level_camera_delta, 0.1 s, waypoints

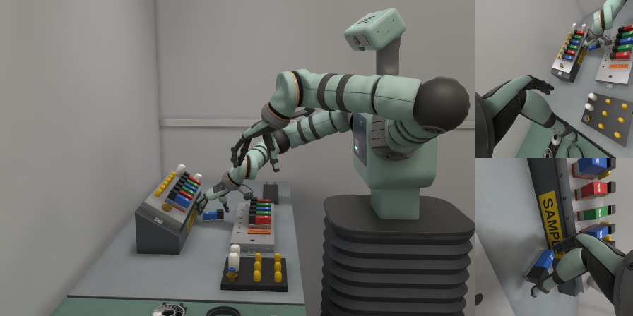R -80 509 1445, -7 88 47, -99 0 -15, 80, tips 13 -7 104, 18 85 105, 4 86 105. L 43 251 1022, 0 100 0, 84 0 -54, 81, tips 13 10 103, 18 -89 104, 3 -90 105. Base. Camera 549, 0 22 97, 100 0 0

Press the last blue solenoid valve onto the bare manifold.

R500515500500499500489t500506500i500494500m500494500 L499500500500500500500 B500501500
